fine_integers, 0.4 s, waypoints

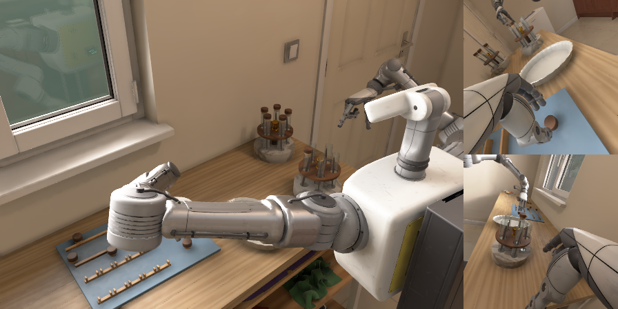R 560 -366 1025, -24 28 -93, 35 92 18, 73, tips 9 -10 133, 16 112 134, 7 47 80, -11 43 71. L 471 383 910, 0 -1 -100, -17 98 -1, 42, tips 14 -21 134, 26 -80 136, 7 -80 135, -11 -43 71. Base. Camera -424 741 1799, 73 -42 -54, -50 -86 -1
55965,-36595,102547,-4643,-27898,-3445,7297,877,-999,13291,1598,11173,13420,712,4661,7962,-1062,4328,7095,47115,38261,90973,2750,-31243,99,4242,1379,-2145,13403,2559,-8007,13555,690,-8006,13539,-1072,-4321,7094,0,0,0

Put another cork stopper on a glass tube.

55934,-36610,102559,-4637,-27899,-3453,7305,832,-996,13285,1603,11191,13415,709,4610,7948,-1064,4326,7105,47266,38239,87673,2754,-31266,19,4255,1393,-2129,13404,2556,-8012,13553,688,-8010,13536,-1097,-4353,7019,-9,-4,-1
